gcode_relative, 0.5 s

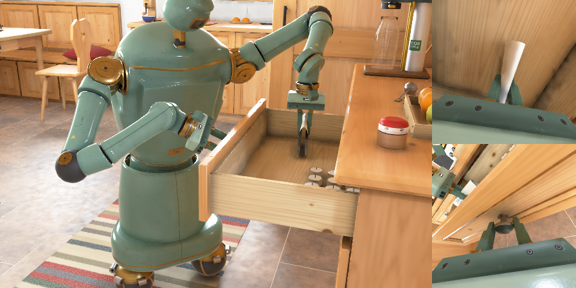R 495 39 49, 35 81 -47, 66 -57 -49, 38. L 511 295 68, 1 0 -100, -62 -78 0, 15. Camera 1547 -536 503, -84 42 -35, 45 89 1

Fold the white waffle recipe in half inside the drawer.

T1 G91 G1 X0.0 Y0.0 Z0.0 A0.0 B0.0 C0.0 S28.1
T2 G91 G1 X0.0 Y-0.2 Z0.1 A0.0 B0.2 C0.0 S7.8
